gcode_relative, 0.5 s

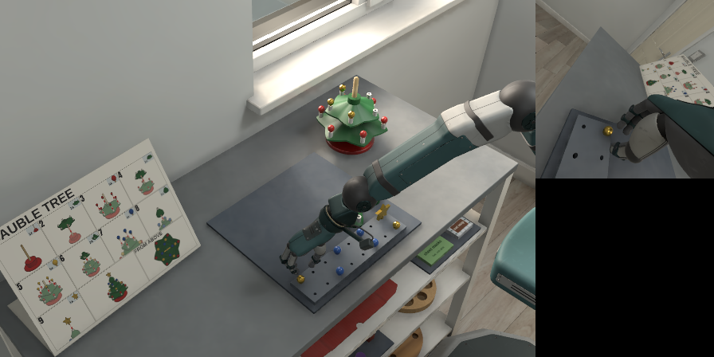R 444 486 64, 11 -6 -99, 50 87 0, 24, tips 15 27 125, 24 66 125, 6 67 125. Camera -146 1190 1195, 52 -52 -68, -71 -71 0

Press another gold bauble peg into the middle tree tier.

G91 G1 X-5.0 Y8.9 Z-21.7 A-0.3 B-0.1 C0.7 S24.4
